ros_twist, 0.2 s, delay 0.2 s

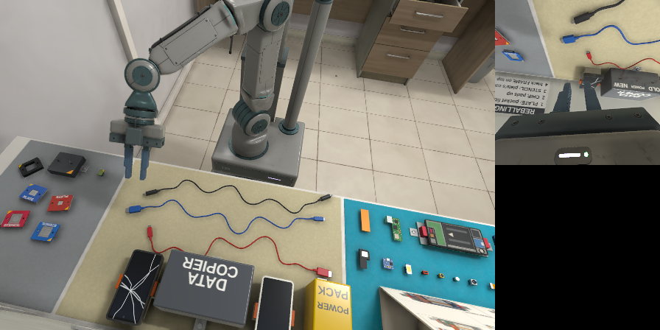R 468 -206 148, 68 3 -73, -20 97 -14, 22. Base. Camera 754 96 700, -56 -7 -82, -22 97 6

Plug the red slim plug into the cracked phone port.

twist: {linear: {x: 0.056, y: 0.023, z: -0.044}, angular: {x: -0.13, y: 0.67, z: 0.14}}
gripper: {position: 0.022}
cmd_vel: {linear: {x: 0.000, y: 0.000}, angular: {z: 0.00}}
